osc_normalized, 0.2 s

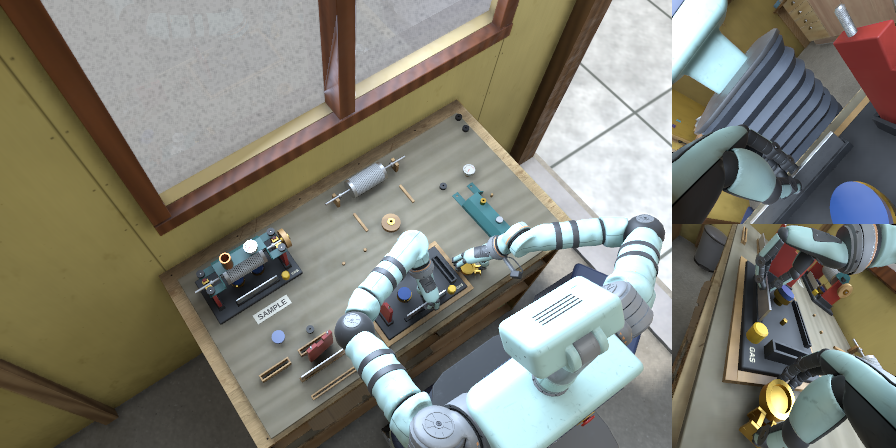R 375 -190 34, 0 0 -100, 62 78 0, 48, tips 13 9 104, 20 70 105, 5 69 105. L 355 -19 62, -5 -3 -100, 100 -3 -5, 0, tips 13 -34 105, 21 -46 106, 5 -46 105. Base. Camera 45 435 1609, 37 -22 -90, -55 -83 -3

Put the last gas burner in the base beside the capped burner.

[0.000, 0.000, 0.000, 0.000, 0.000, 0.000, -0.17, 0.000, 0.000, 0.000, 0.000, 0.000, 0.000, 0.000, 0.000, 0.000, 0.000, 0.000, 0.000, 0.000, 0.000, 0.000, 1.00, 0.000, 0.000, 0.000, 0.000, 0.000, 0.000, 0.000, 0.000, 0.000, 0.000, 0.000, 0.000]
